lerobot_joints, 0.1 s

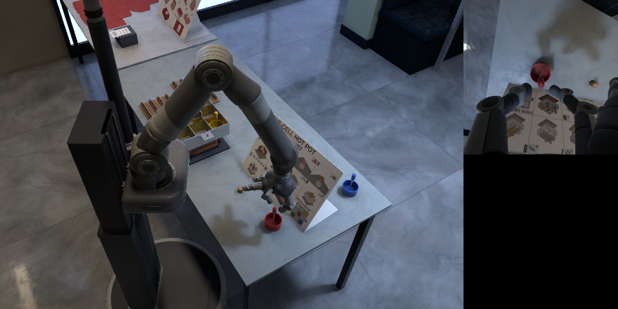R joints -5 28 -4 124 -2 35 -153, 490 13 947, -3 3 -100, -75 66 4, 33, tips 0 -30 176, 30 125 157, 0 27 178, -30 125 157. Torso joints 843. Base. Camera 334 -921 2199, -1 69 -73, 100 1 0
{"j1.pos": -4.5, "j2.pos": 28.2, "j3.pos": -4.3, "j4.pos": 123.7, "j5.pos": -1.6, "j6.pos": 34.6, "j7.pos": -153.0, "grip.pos": 22, "thumb_x.pos": 0.0, "thumb_y.pos": -29.6, "thumb_z.pos": 175.9, "index_x.pos": 30.3, "index_y.pos": 124.7, "index_z.pos": 156.7, "middle_x.pos": 0.0, "middle_y.pos": 27.2, "middle_z.pos": 178.0, "ring_x.pos": -30.3, "ring_y.pos": 124.7, "ring_z.pos": 156.8, "t1.pos": 843.4, "forward.pos": 0.0, "left.pos": 0.0, "turn_left.pos": 0.0}

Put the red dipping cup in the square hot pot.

{"j1.pos": -4.6, "j2.pos": 28.6, "j3.pos": -4.3, "j4.pos": 124.0, "j5.pos": -1.4, "j6.pos": 33.6, "j7.pos": -152.5, "grip.pos": 22, "thumb_x.pos": 0.0, "thumb_y.pos": -29.6, "thumb_z.pos": 176.2, "index_x.pos": 30.3, "index_y.pos": 124.8, "index_z.pos": 156.6, "middle_x.pos": 0.0, "middle_y.pos": 27.3, "middle_z.pos": 177.9, "ring_x.pos": -30.3, "ring_y.pos": 124.8, "ring_z.pos": 156.7, "t1.pos": 843.5, "forward.pos": 0.3, "left.pos": 0.0, "turn_left.pos": 0.0}
